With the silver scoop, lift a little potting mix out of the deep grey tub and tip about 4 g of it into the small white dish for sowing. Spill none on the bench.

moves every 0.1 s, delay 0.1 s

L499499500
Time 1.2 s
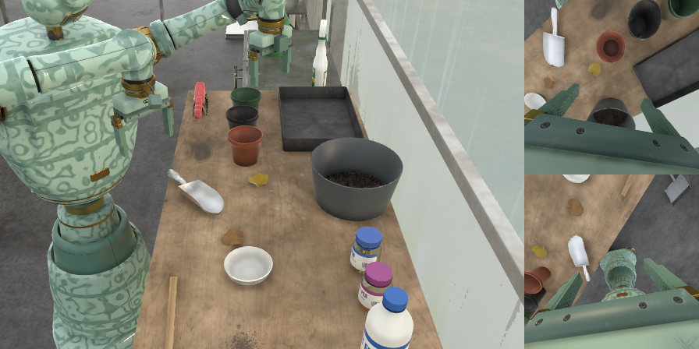C536 R439651494500600500431500428110e375602460 L509643563501600500570500572110e487615627

R499498501 L499497501
R499492501e498491503 L499493501e498491501
R499486501e496482505 L499487501e496483502
R498481501e496477506 L498481501e495477502
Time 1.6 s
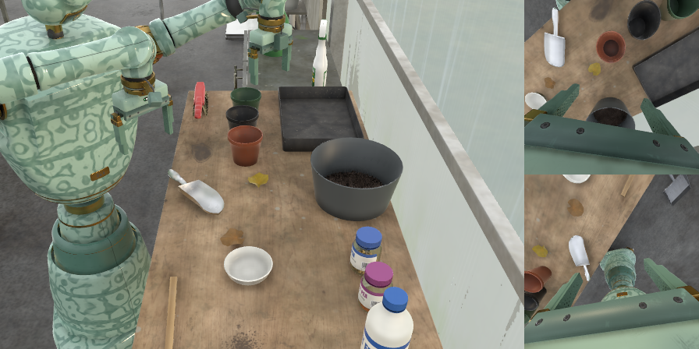C536 R439649495500600500431500428110e375601461 L509641563501600500570499572110e487613627

R498477501e496475507 L498476501e495473501
R499473500e496473508 L500473500e494471500
R500472500e496473508 L500473500e494472500
R500476500e496476506 L500476500e495475501
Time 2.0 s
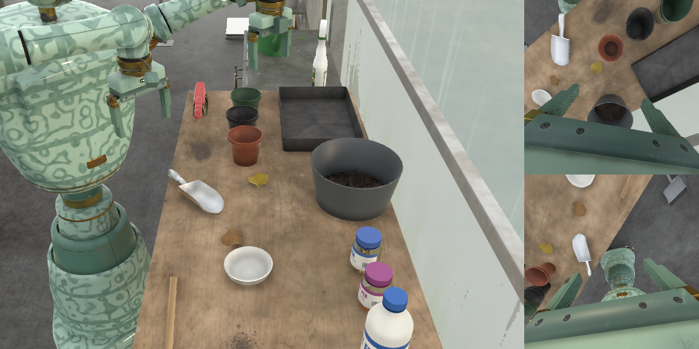C536 R439638495500600500431500428110e373590464 L508630563501600500570500572110e485602628

R499479500e497478505 L500478500499500499500e496476501
R500479500e497478505 L500479500e496477501
R500479500e498479505 L499479501500500500500e497478500
R500479500e498479504 L499479501e497477499
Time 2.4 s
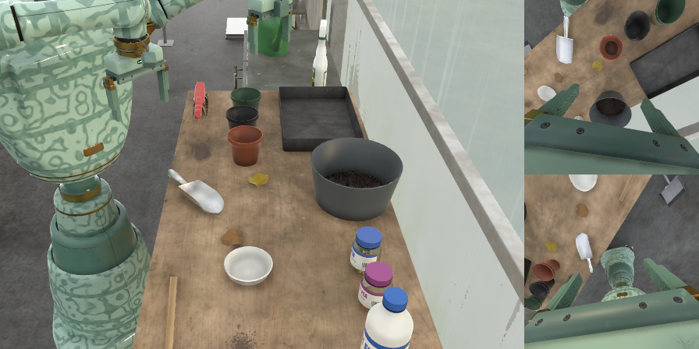C536 R439629495500600500431500428110e372579467 L508620563501600499570500572110e483591628

R499480500e498479504 L500479500e497477499
R499480500e498479504 L500480500e497478499
R500481500e498480504 L500481500e498479499
R500482500e499480503 L500481500e498479499
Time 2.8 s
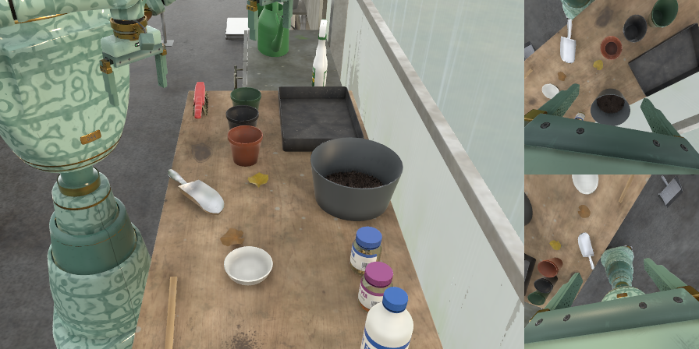C536 R439620495500600500431500428110e371570469 L508611563501600500570500572110e481581627

R500480500e498479503 L500480500e498478499
R500478500e498478504 L499479500e498476499
R499480500e499479503 L499480500e498477499
R499484500e499481501 L500484500e499480500
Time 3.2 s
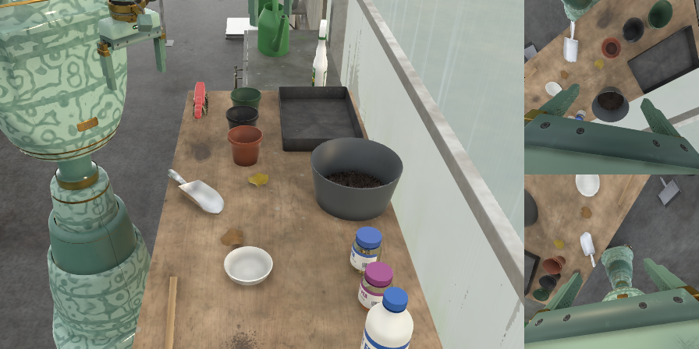C536 R439610495500600500431500428110e370558471 L508602563501600500570500572110e480568627

R500490500e500487501 L500490500e500486500
Re500494501 L500496500500500500500e500494500
hold
hold
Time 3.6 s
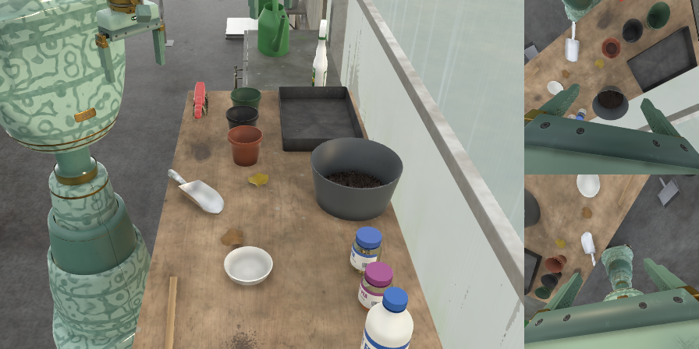C536 R439608495500600500431500428110e370555471 L509600563501600500570500572110e480565627

hold
hold
R496499496 L499499500
R491499491
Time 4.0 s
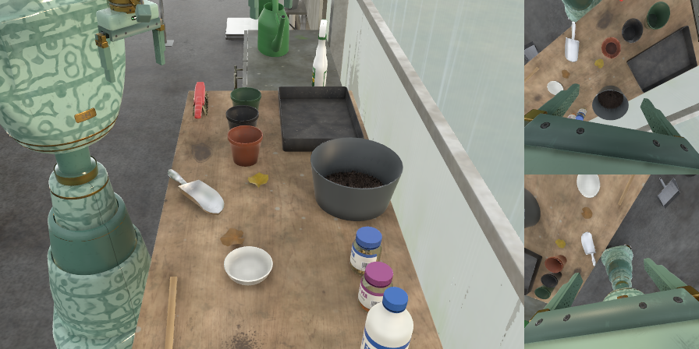C536 R439608495500600500431500428110e370555471 L509599563501600500570500572110e480565627

R484499484
R478499479
R476499477
R477500477
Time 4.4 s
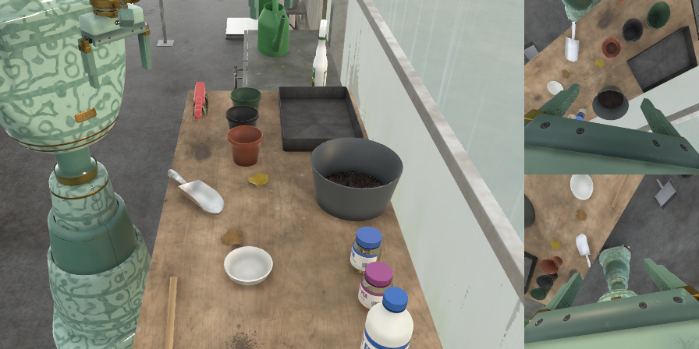C536 R432608487500600500431500428110e363555466 L509599562501600500570500572110e480565627

R482500483
R488500489
R494499495
hold
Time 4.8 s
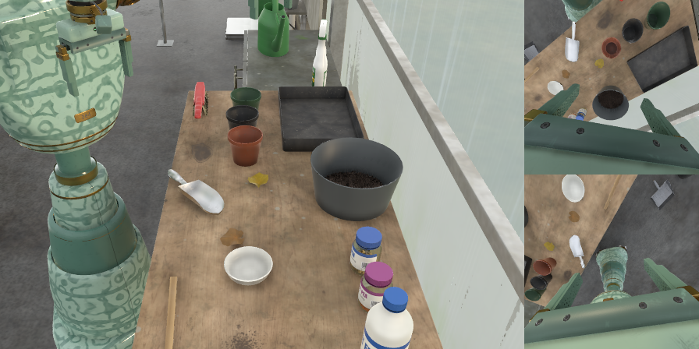C536 R425608480500600500431500428110e355555461 L509599562501600500570500572110e480565627

hold
hold
hold
hold
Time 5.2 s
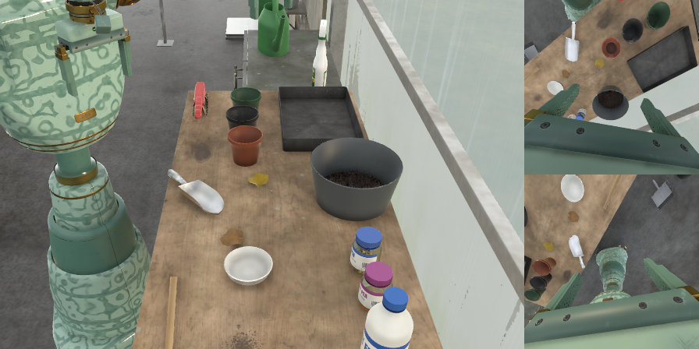C536 R425608480500600500431500428110e355555461 L509599562501600500570500572110e480565627

hold
hold
R499499500 L500500501501500500500
L502504501502501499500
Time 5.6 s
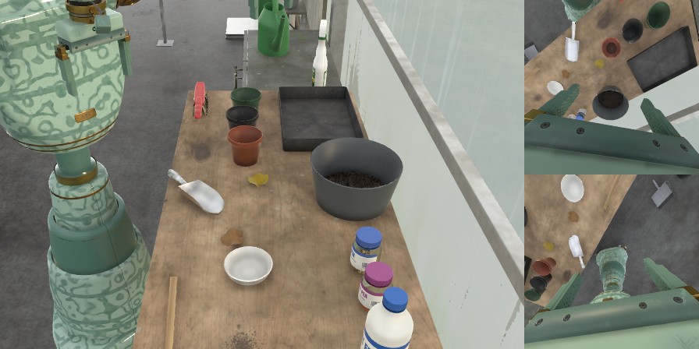C536 R425608480500600500431500428110e355555461 L509599563501600500570499572110e480565627

L505511501505504497500
L509519503508507495500
L512527504512510493500
L515533505515513491500
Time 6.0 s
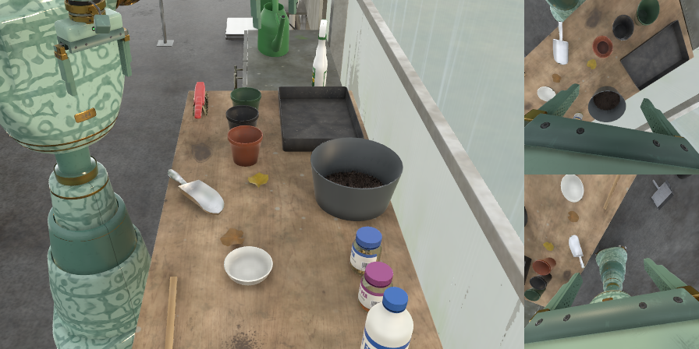C536 R425608480500600500431500428110e355555461 L512606563507599509575489566110e481566625

L517537506518517490500
L518541506521521490500e507513484
L518544506524525490500e507516482
L517545503526529489500e508523481
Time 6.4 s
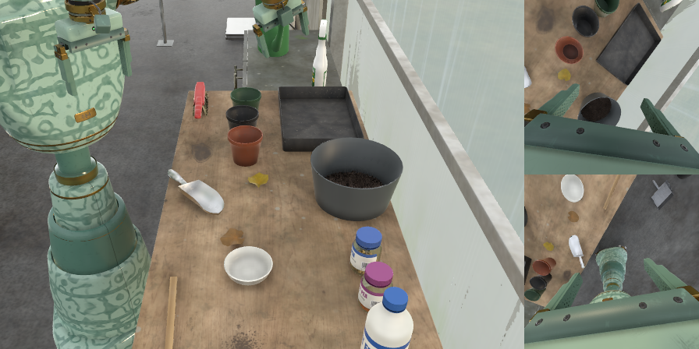C536 R425608480500600500431500428110e355555461 L520623566527591533586462535110e484572619

L515547500527532490500e508528480
R500499501 L511547495528535492500e506528482
Re500502500 L504549490529539493500e505533482
L496549483529542494500e503536482
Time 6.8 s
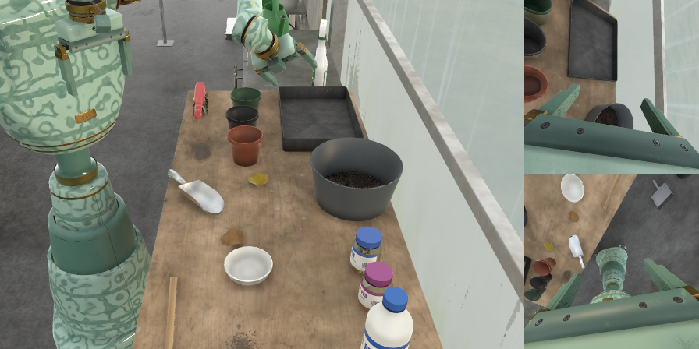C536 R425608480500600500431500428110e355555461 L526644564559568545581448472110e487583610

L487549477528543495500e501539484
L475551473526544495500e499541487
L465550471524543496500e496544489
L454548470521543497500e493543492
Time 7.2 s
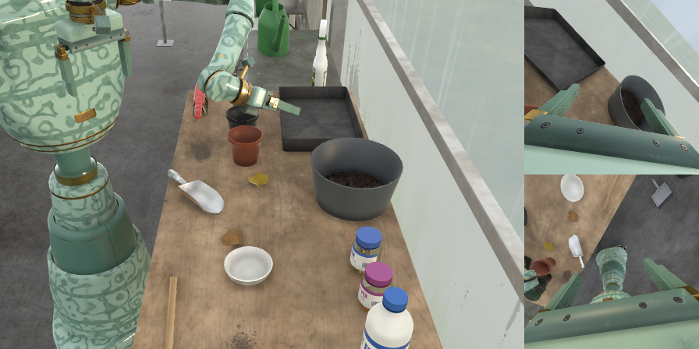C536 R425608480500600500431500428110e355555461 L518666554586547521538468413110e488600603

L444544472518541497500e492540495
L436540475515539497500e490540497
L432534478511537498500e488538499
L431526482508533498500e487534501
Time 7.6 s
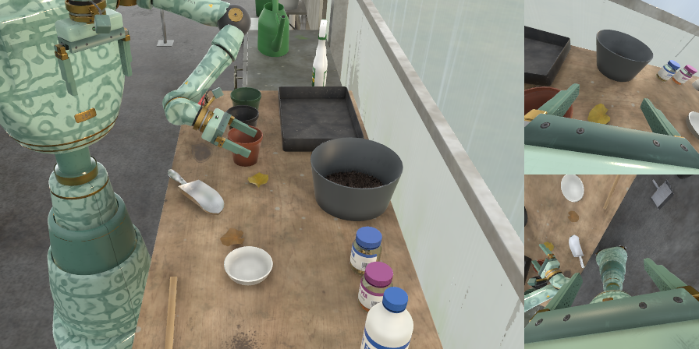C536 R425608480500600500431500428110e355555461 L493685543588542479480492402110e484618600

L432519487505530498500e486531501
L437513491503526499500e487527502
L444508494501521499500e488523503
L452503496500517499500e489519503
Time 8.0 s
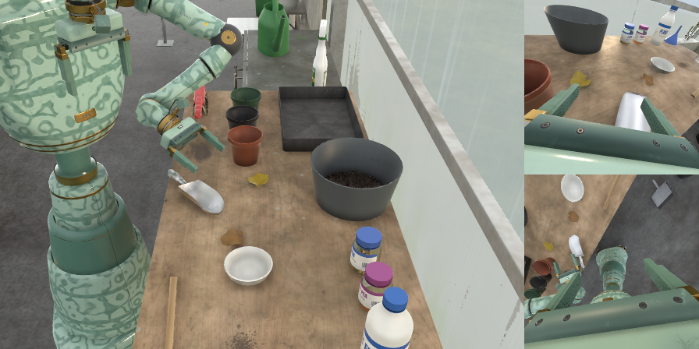C536 R425608480500600500431500428110e355555461 L465693538574543448442500418110e478632600

L461501498499513499500e491515502
L473500499499509499500e494510502
L484499500499506500500e497505501
L493499500e499501501
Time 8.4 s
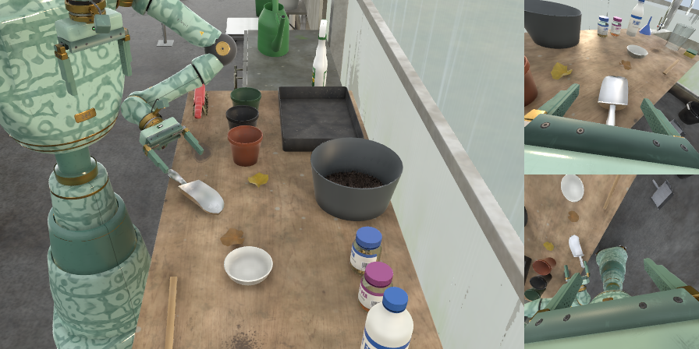C536 R425607480500600500431500428110e355555461 L450693537564541435429500430110e474639601

hold
hold
hold
L500504499500500500487
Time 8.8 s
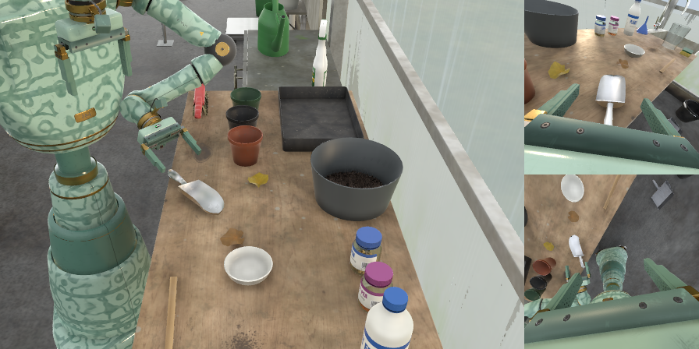C536 R425608480500600500431500428110e355555461 L449693537563541434428500430110e474639602

L500509498500500500461
L499515497
L500519496500500500475
L500522495
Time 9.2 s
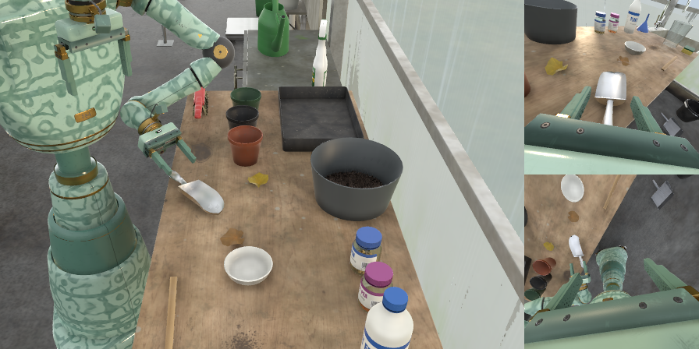C536 R425608480500600500431500428110e355555461 L449698536564541434428500430058e472641600

L501523496
L501519497
L501514498
L501510499
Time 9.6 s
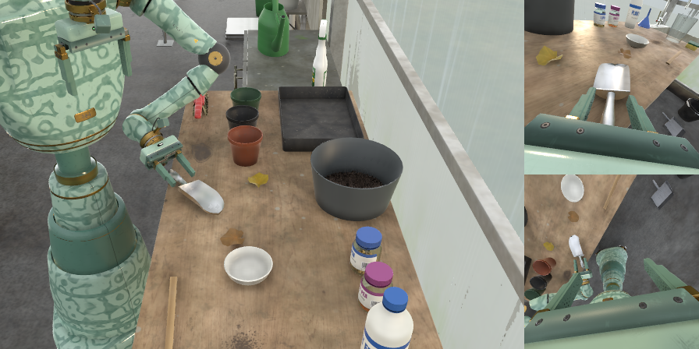C536 R425608480500600500431500428110e355555461 L449707534564540434428500430056e469644597

L501506500e497504504
Le498504505
L500500501
hold
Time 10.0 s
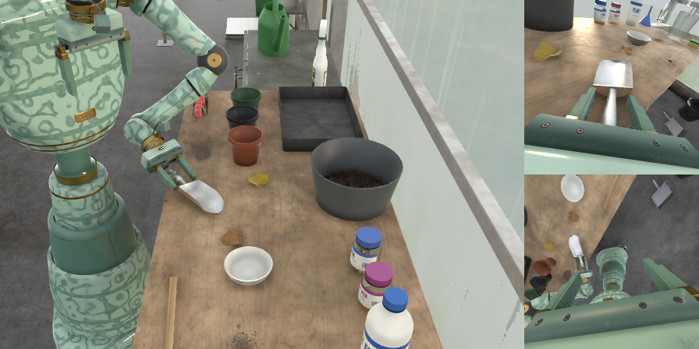C536 R425608480500600500431500428110e355555461 L450709533564541434428500430056e468646598

L500500500500500500460
L500500500500500500460
L499500500500500500460
L499499500500500500477
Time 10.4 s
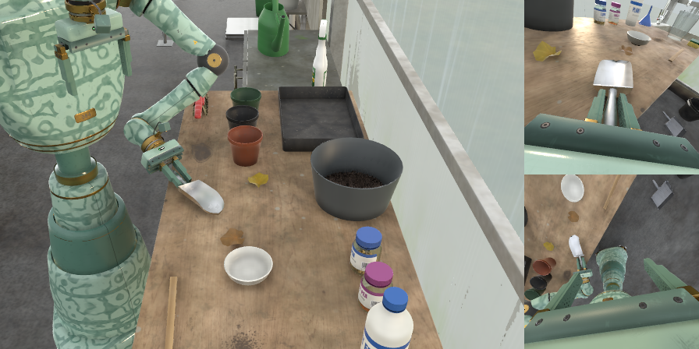C536 R425608480500600500431500428110e355555461 L450709533563541434428500430019e468646598

hold
hold
L500500500
hold
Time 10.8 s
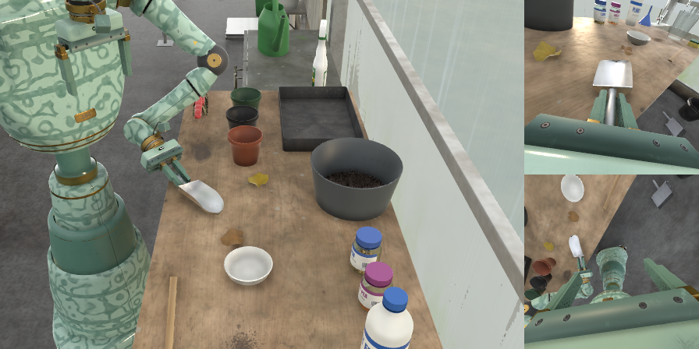C536 R425608480500600500431500428110e355555461 L450709533564541434428500430019e468646598

hold
L500496500
L500491500
L503484501
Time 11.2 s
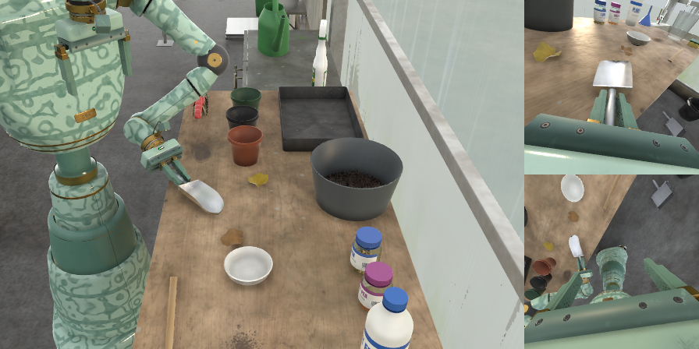C536 R425608480500600500431500428110e355555461 L450708533563541434428500430019e469645598

L507477501501499499500
L515470501503499499493
L522465502504499500500
L529462503505498500500e523465511
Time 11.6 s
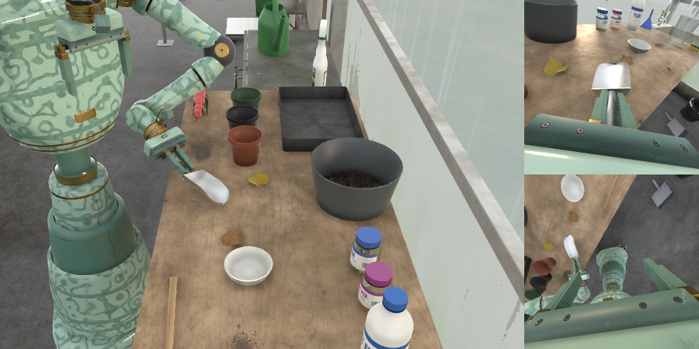C536 R425608480500600500431500428110e355555461 L454697534564543436429502430016e473640601

L533461504506497500500e523460511
L535460504507497500500
L536460503507498500500
L536461503507498500500
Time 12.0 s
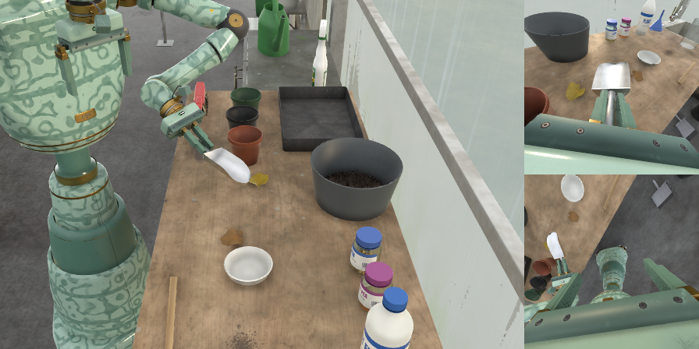C536 R425608480500600500431500428110e355555461 L469680535565550443431509428016e483623607

L536462504507497500500
L539466503506496502500
L542472502506496504500
L545478502507495506500e501466518
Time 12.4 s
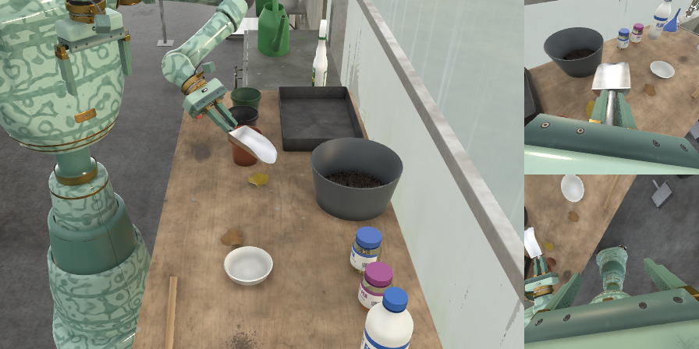C536 R425608480500600500431500428110e355555461 L486665537566557452434515427016e487605617

L547482502507495508500
L550484502507495509500
L550485502507494509500
L550487501506494509500
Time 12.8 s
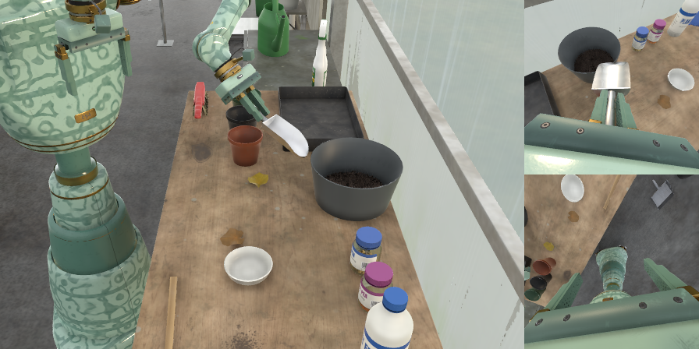C536 R425608480500600500431500428110e355555461 L507658537561571464437515424016e487593623

L549488501506495509500
L547492502506495508500
L545496502505496507500
L540501502504497505500
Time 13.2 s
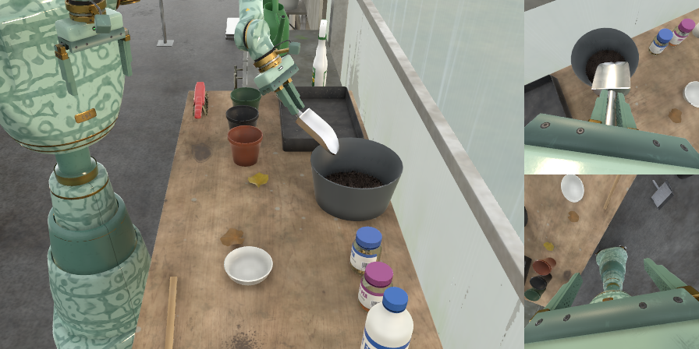C536 R425608480500600500431500428110e355555461 L529654537553581476441514420016e487587621

L532503503503497504500
L522503503503498503500
L514502502502499501500
L506501501501499500500
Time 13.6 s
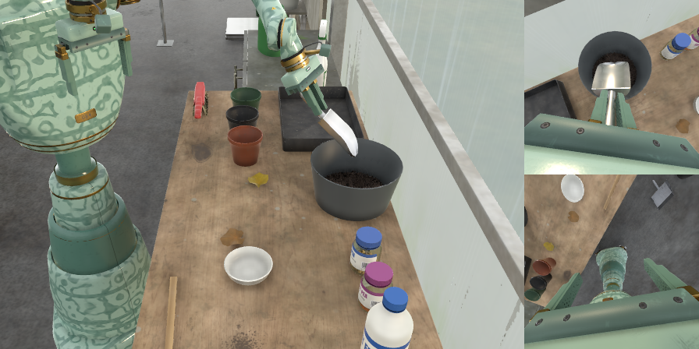C536 R425608480500600500431500428110e355555461 L542655538548586481443514419016e488588614

hold
hold
hold
hold
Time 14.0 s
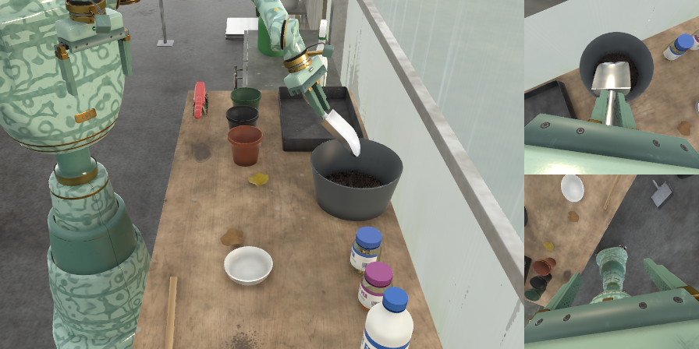C536 R425608480500600500431500428110e355555461 L543656538548586482444514419016e488588613

hold
L499499501
hold
hold
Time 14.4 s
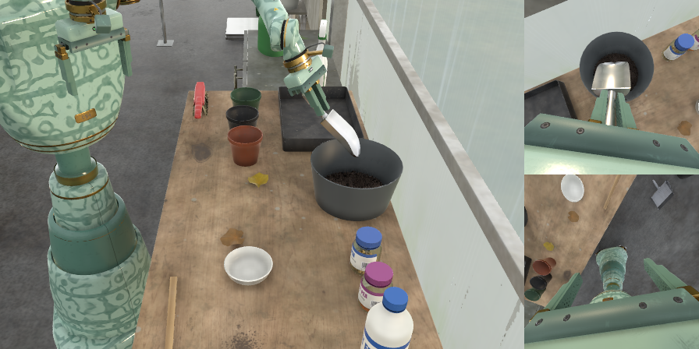C536 R425608480500600500431500428110e355555461 L542656538548586482444514419016e488588613

hold
L501503500501501501500
L502509499502501502500
L503516497504501503500
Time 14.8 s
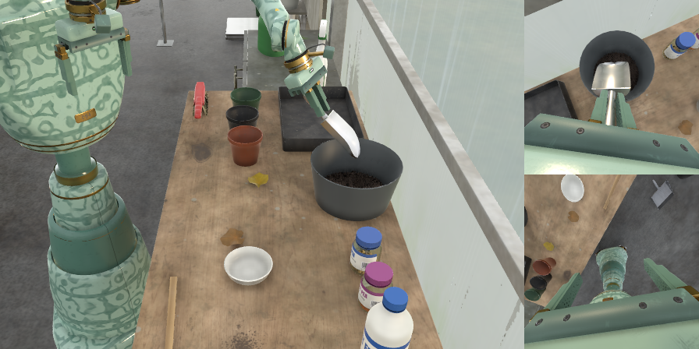C536 R425608480500600500431500428110e355555461 L543657538546587482443514419016e488589612

L505523495505502504500e501508476
L507529494506502505500
L508532494507502505500
L507529494507502505500
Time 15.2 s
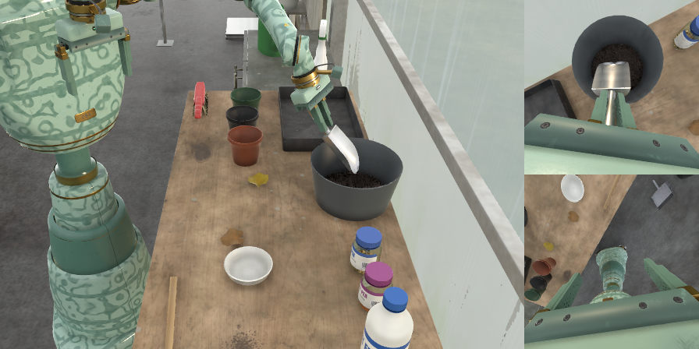C536 R425608480500600500431500428110e355555461 L545668536539591489440516422016e488593603

L506524495505502504500
L503519497503501502500
L502515499
L501512499500501500500
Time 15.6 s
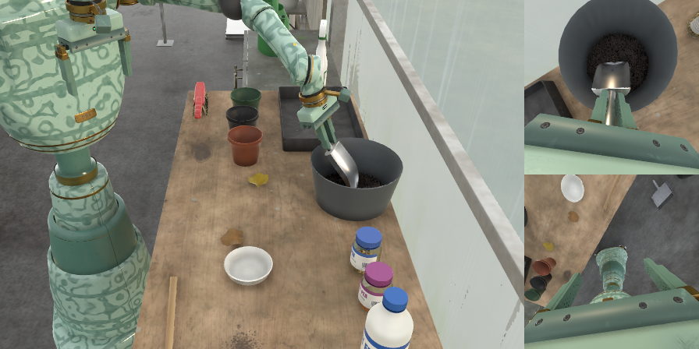C536 R425608480500600500431500428110e355555461 L548679534534594494437518424016e486602591

L501510499
L502508499500500500500
L504505498500500499500
L506504497499500498500
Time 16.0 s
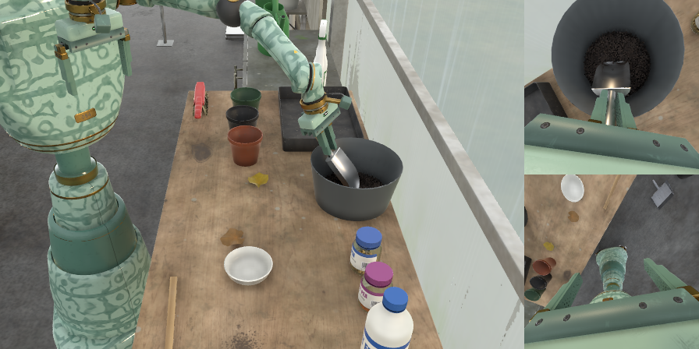C536 R425608480500600500431500428110e355555461 L549683533534594494437518425016e485606588

L507503496499500498500
L508502496499500497500
L508502496498500497500
L507501496498500496500
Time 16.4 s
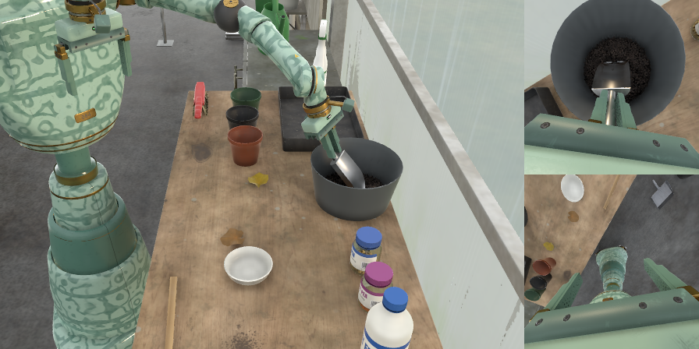C536 R425608480500600500431500428110e355555461 L551685532537592493437519424016e483608585

L506499497498500495500
L504496498497500494500
L501494500496500493500
L498491501495500492500e508483519
